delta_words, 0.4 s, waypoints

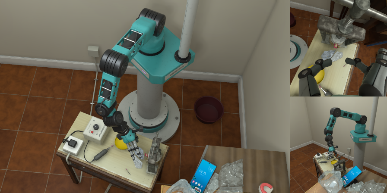R -3 1654 686, 51 83 -23, 1 -27 -96, 28, tips 0 -22 107, 19 86 108, 0 21 110, -19 82 112. Camera 2391, 2 86 51, 100 -2 0

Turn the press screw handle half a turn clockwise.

R right 22 up 74 near 19 tipnear 13 ccw 28 tipleft 25 open 5t500497500i500499501m500503499r500504496
